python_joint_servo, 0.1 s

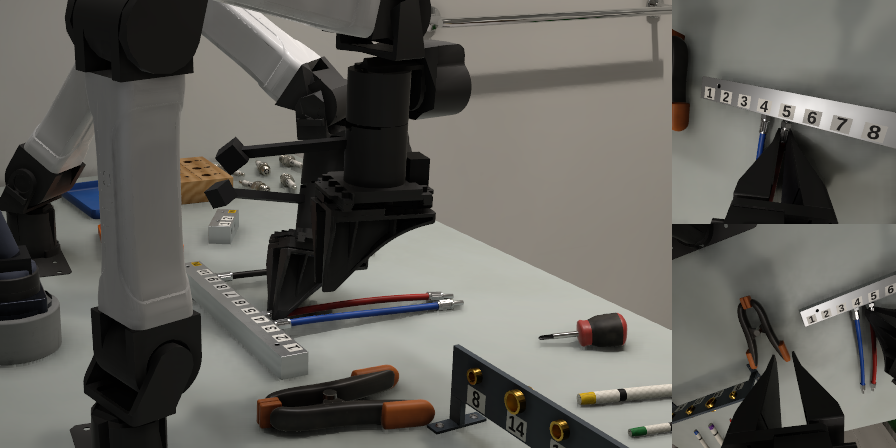R joints 19 -1 106 76 90 23, 267 -210 919, -2 0 -100, 8 100 0, 21. L joints 43 34 90 51 65 47, 276 -42 820, -24 -36 -90, -10 93 -35, 10. Camera -97 -1124 1278, 36 88 -30, 93 -37 2
right.servo_j([0.328, -0.013, 1.847, 1.323, 1.564, 0.406])
right.gripper.move(0.021)
left.servo_j([0.754, 0.591, 1.575, 0.893, 1.134, 0.825])
left.gripper.move(0.010)

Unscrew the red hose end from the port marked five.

left.servo_j([0.814, 0.767, 1.245, 1.238, 1.298, 0.888])
left.gripper.move(0.000)
